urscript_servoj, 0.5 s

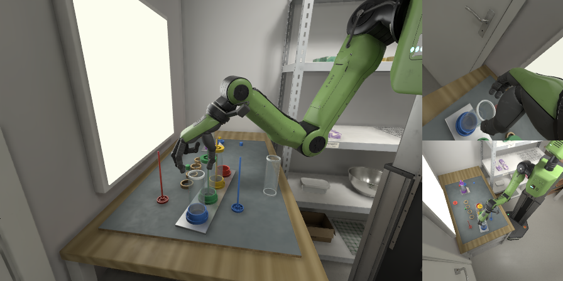R joints 18 5 110 -91 7, 551 -190 183, 0 0 -100, 99 -12 0, 56, tips 15 11 124, 24 82 125, 7 82 125, -10 40 66. Torso joints 819. Base. Camera 632 269 412, -25 -92 -32, -97 26 0
servoj([0.3131, 0.0797, 1.9138, -1.5857, 0.1224])
rq_move(107)
set_thumb([0.015, 0.011, 0.124])
set_index([0.024, 0.082, 0.125])
set_middle([0.007, 0.082, 0.125])
set_ring([-0.010, 0.040, 0.066])
set_torso([0.819])
set_base([0.000, 0.000, 0.0000])

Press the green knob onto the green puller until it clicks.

servoj([0.3603, 0.2368, 1.9032, -1.5590, 0.4309])
rq_move(164)
set_thumb([0.016, 0.022, 0.124])
set_index([0.023, 0.069, 0.125])
set_middle([0.007, 0.069, 0.125])
